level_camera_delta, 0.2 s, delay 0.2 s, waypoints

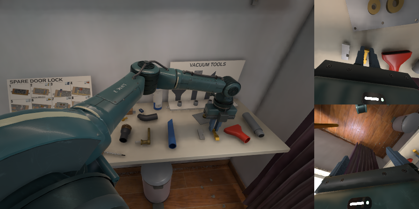R 359 246 64, 0 100 0, -71 0 70, 110. L 252 432 426, 0 100 0, 100 0 -1, 14. Base. Head 45 35. Camera 452, 0 58 81, 100 0 0

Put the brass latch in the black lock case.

R500500500 L471426502499513500486 B500500500
